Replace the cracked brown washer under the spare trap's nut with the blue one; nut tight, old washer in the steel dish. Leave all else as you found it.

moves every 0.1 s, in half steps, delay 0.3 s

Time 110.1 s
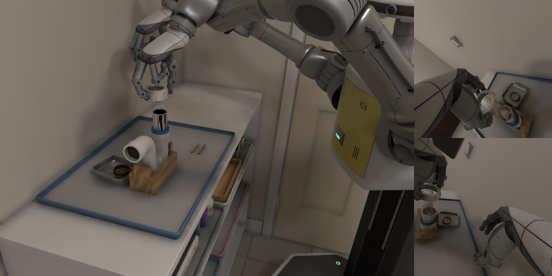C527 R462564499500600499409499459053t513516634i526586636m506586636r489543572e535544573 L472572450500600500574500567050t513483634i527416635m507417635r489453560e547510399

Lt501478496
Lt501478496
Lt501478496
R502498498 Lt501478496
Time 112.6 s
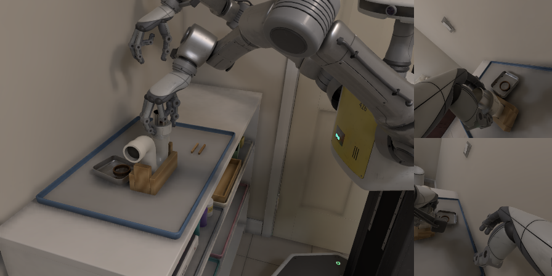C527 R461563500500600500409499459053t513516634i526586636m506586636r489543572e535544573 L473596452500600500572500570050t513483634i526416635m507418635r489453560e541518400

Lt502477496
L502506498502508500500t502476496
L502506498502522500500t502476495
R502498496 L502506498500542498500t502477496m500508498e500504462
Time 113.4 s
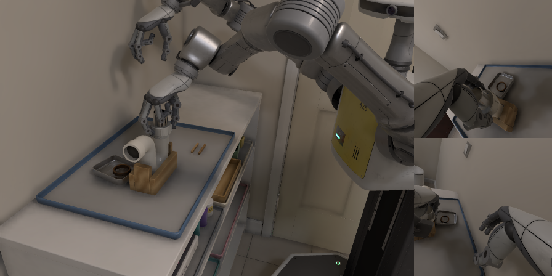C527 R461563500500600499409500459053t513516634i526586636m506586636r489543572e535544573 L472597452500600499587501549050t513483634i525416635m506417635r489453560e542518392

L502500498502616500500t501478496m501509498e510542406
L502500498502610500500t501478496i499514498
L502500500502602500500t501478496
L500500500502596498500t501478496
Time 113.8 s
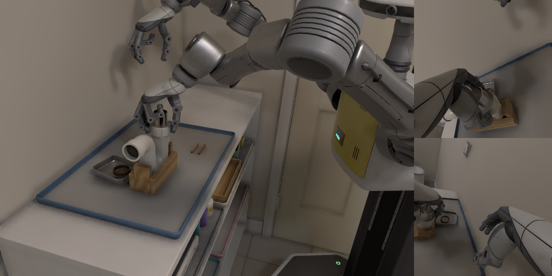C527 R461563500500600500409499459053t513516634i526586636m506586636r489543572e535544573 L472597452500600499597500477050t513482634i525415635m506417635r489453560e544524373

L500500502502596498500t500478496e461602468
L500500500502600498500t500478496e445634480
L500500498502606500500t500478496
L500500500500612500500t500478496
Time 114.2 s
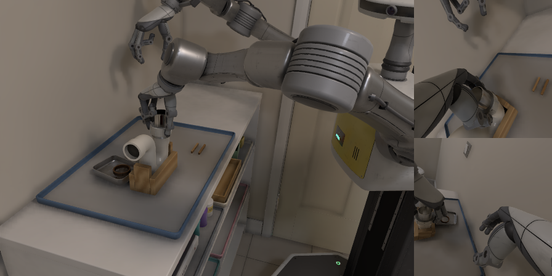C527 R461563500500600500409499459053t513516634i526586636m506586636r489543572e535544573 L472597453500600499560499420050t513483634i526416635m507417635r489453560e541536364

L502500504500614498500t500478496
L504500504500614498500t500478496
L504500504500598498500t500478496e457526618
L504500502500576500500t500478496
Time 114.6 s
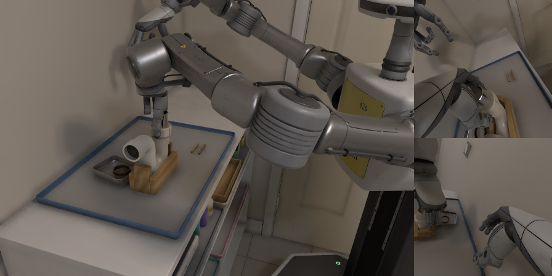C527 R461563500500600500409499459053t513516634i526586636m506586636r489543572e535544573 L471597453499600500488500401050t513483634i526416635m507417635r489453560e530556371

L506500502498544500500t500478496
Lt500478496
Lt500478496
Lt500478496
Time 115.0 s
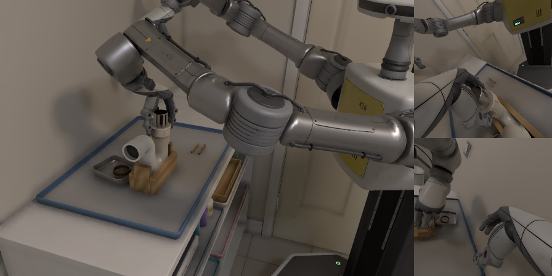C527 R461563500500600500409499459053t513516634i526586636m506586636r489543572e535543573 L471597454500600501438501421050t513483634i526416635m507417635r489453560e525559388

Lt500482497i498510499m500507499
Lt500493500i499504500m500503500
L502498498t500501500i500499500m500499500
L502498496498490500500
L502498496498474500500i500499500
L502498496500440500500t500501500i500499500m500499500e517494433
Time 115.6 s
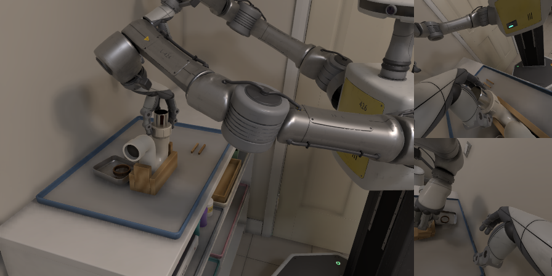C527 R461563500500600500409499459053t513516634i526586636m506586636r489543572e535543573 L472597454500600501437500422051t513484634i526415636m507417636r489453560e524559389

L504498494500406500500t500502500i500497500m500497500
L506496492502386500500t499505500i500494500m500493500r500501503e546464390
L506496494502382502500i500496500r500502506e554446406
L504496498502388502500t500502500r500503507
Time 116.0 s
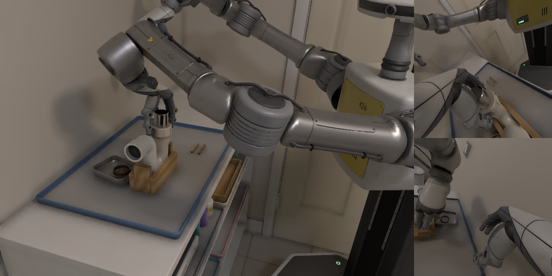C527 R461563500500600499409500459053t513516634i526586636m506586636r489543572e535543573 L471597454500600499462499408054t513485634i526414636m507416635r489453560e528557377

L504496500502396502500r500502507e549416468
L504496500502400502500r500501505
L506496498502402502500
L506498500500400502500i499500500
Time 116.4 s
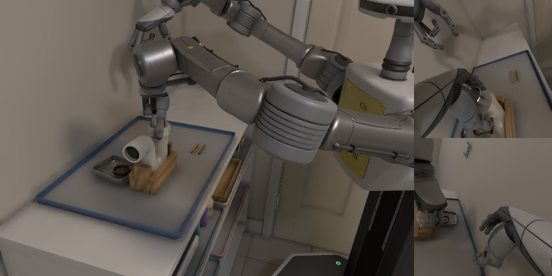C527 R461563500500600500409499459053t513516634i526586636m506586636r489543572e535543573 L472597453501600499539499408064t512489634i526409636m507409635r489456567e538544363

L504498500500392502500r500500501e500452550
L504496502500386504500
L504496502498382504500
L502496502498382502500e481466613
